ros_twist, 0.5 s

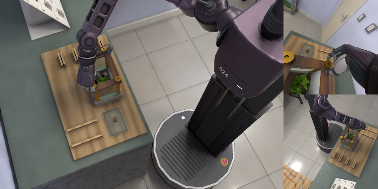R 400 -362 1039, 0 0 -100, 70 71 0, 15, tips 4 19 105, 21 56 105, 6 37 56, -8 34 50, -18 34 45. Base. Camera 592 127 2066, -28 -31 -91, -77 64 2

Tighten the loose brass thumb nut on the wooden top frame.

twist: {linear: {x: 0.000, y: 0.000, z: 0.000}, angular: {x: 0.00, y: 0.00, z: 0.00}}
gripper: {position: 0.000}
thumb: {thumb_x: 0.017, thumb_y: 0.024, thumb_z: -0.001}
index: {index_x: -0.011, index_y: -0.027, index_z: -0.005}
middle: {middle_x: 0.000, middle_y: 0.000, middle_z: 0.002}
ring: {ring_x: 0.000, ring_y: 0.000, ring_z: 0.002}
little: {little_x: 0.000, little_y: 0.000, little_z: 0.003}
cmd_vel: {linear: {x: 0.000, y: 0.000}, angular: {z: 0.000}}
